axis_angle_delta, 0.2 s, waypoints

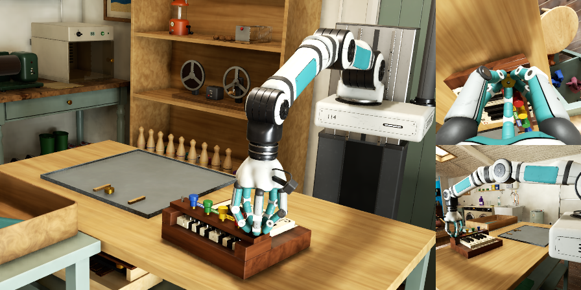R 806 -16 906, 1 0 -100, 6 -100 0, 21, tips 0 -18 146, 18 -5 146, 12 15 146, -11 15 146, -18 -6 146. Base. Camera 1770 367 1358, -86 -43 -26, -46 89 5

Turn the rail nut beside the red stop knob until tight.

position: 0.0 0.0 0.1; gripper: 0.5; thumb: 0.0 2.2 -1.4; index: -2.9 0.9 -2.1; middle: -1.9 -2.5 -2.2; ring: 1.8 -2.4 -2.1; little: 2.9 1.0 -2.1
